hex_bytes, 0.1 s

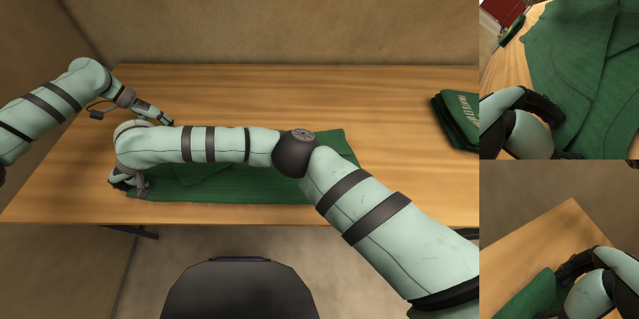R -278 411 167, 0 100 0, -100 0 0, 43, tips 12 12 105, 18 67 105, 3 68 105. L -270 411 376, 0 100 0, -100 0 0, 43, tips 12 -11 104, 18 -67 105, 3 -67 105. Base. Head 0 42. Camera 427, 0 85 53, 100 0 0

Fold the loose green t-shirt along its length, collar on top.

8008008008008008007C98088147FF8017E68007FF7D98018008008008008008007C67FE7EE80080180D7FF80181B7FB800800800800800
